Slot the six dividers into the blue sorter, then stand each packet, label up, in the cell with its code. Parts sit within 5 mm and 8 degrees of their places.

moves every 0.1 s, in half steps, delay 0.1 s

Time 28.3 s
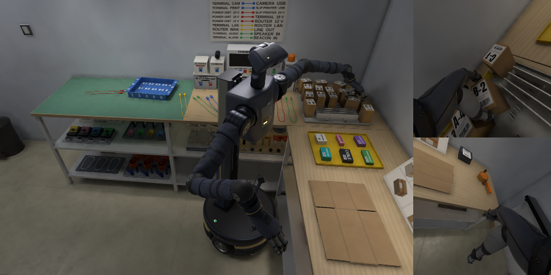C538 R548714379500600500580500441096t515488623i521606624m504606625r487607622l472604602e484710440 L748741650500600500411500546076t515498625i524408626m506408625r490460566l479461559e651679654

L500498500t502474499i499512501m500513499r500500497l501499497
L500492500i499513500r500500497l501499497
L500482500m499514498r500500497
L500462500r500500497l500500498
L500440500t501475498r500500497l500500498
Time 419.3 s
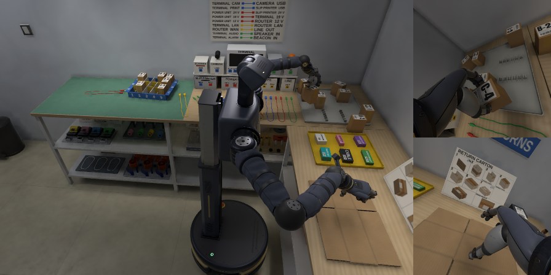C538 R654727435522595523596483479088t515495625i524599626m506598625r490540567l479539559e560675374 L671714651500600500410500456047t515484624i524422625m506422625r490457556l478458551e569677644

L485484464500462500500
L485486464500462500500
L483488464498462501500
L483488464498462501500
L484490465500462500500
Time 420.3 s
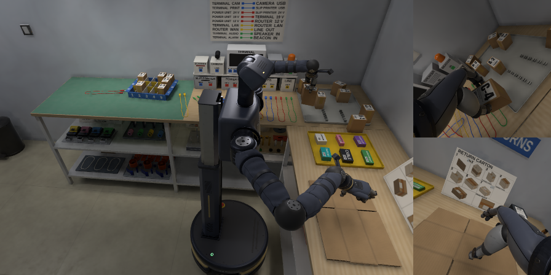C538 R654727435522595523596483479088t515495625i524599626m506598625r490540567l479539559e560675374 L663708632501600500462500408047t515484624i524422625m506422625r490457556l478458551e580676642

L483490468499464503500
L485492476500474500500
L491494485500484500500
Re498500501 L494496490500488500500e510492497
L495498489498490501500
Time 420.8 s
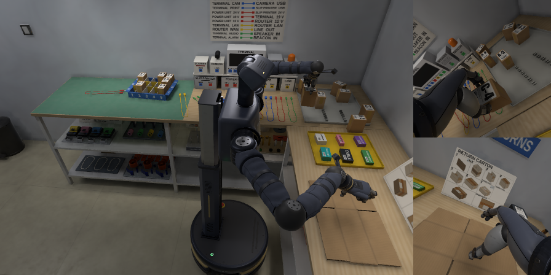C538 R654727435522595523596483479088t515495625i524599626m506598625r490540567l479539559e560675374 L660706627501600500483500401047t515484624i524422625m506422625r490457556l478458551e586675640

L497498488498490501500
L494498490501490502500
L493496492501488502500e504474495
L490494492500486500500e501464495
L493494492500490500500e500460496
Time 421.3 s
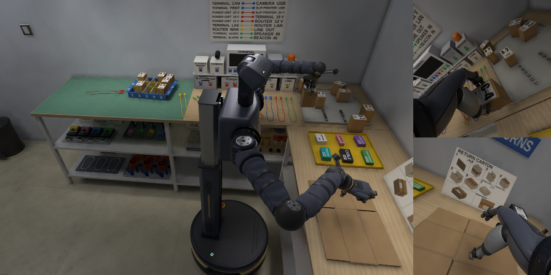C538 R654728435522595523596483479088t515495625i524599626m506598625r490540567l479539559e560675374 L658706624500600500493500400047t515484624i524422625m506422625r490457556l478458551e587670639

L496494498
hold
hold
hold
hold
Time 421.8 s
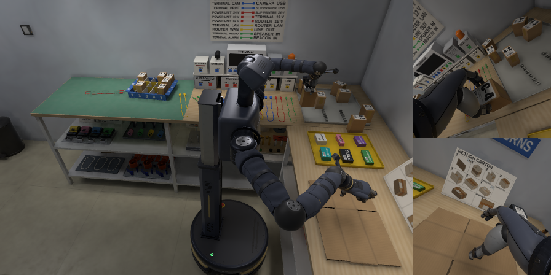C538 R654727435522595523596483479088t515495625i524599626m506598625r490540567l479539559e560675374 L658705624500600500495500400047t515484624i524422625m506422625r490457556l478458551e587667639

B500500501
B500500505
B500500513
B500500522
L499500503500498500500 B500500531
R499500503 B500500538
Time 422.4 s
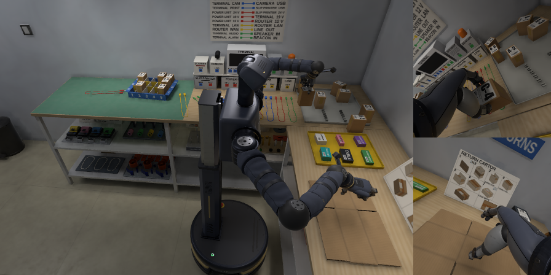C538 R657727440521595524597483483088t515495625i524599626m506598625r490540567l479539559e568675376 L653705629500600500499500400047t515484624i524422625m506422625r490457556l478458551e580667642

L498498501 B500500545
R501500502 B500500552
L498498501t503475494 B500500559
B500500564
R499498503 B500500569
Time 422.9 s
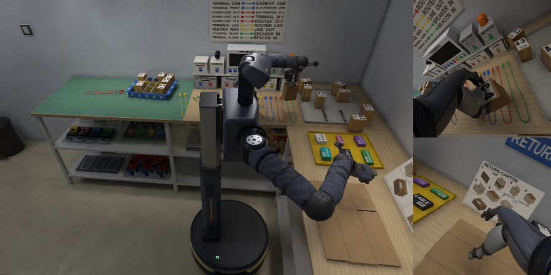C538 R668728466516595528598483502088t515495625i524599626m506598625r490540567l479539559e594675387 L628705651500600500519500402047t515484624i524422625m506422625r490457556l478458551e553667649

L497498499 B500500574
L497498499 B500500578
B500500581
B500500583
B500500585
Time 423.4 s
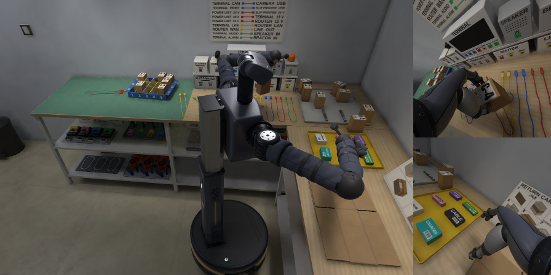C538 R675727507508595531594483529088t515495625i524599626m506598625r490540567l479539559e627675411 L585705674500600500546500411047t516484624i524421625m506422625r490457556l478458551e512667651

B500500585
B500500585
B500500584
Lt501475495 B500500582
B500500579
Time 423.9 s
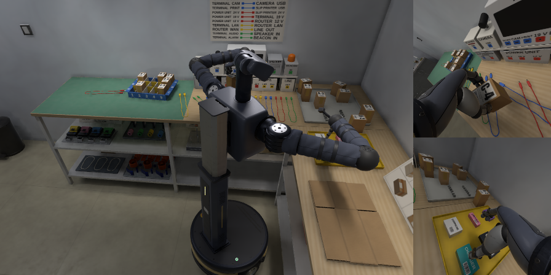C538 R669727553498595532580483557088t515495625i524599626m506598625r490540567l479539559e652675447 L532705683500600500571500429047t516484624i524421625m506422625r490457556l478458551e470667639

B500500575
B500500571
B500500566
B500500561
R501500497 B500500554
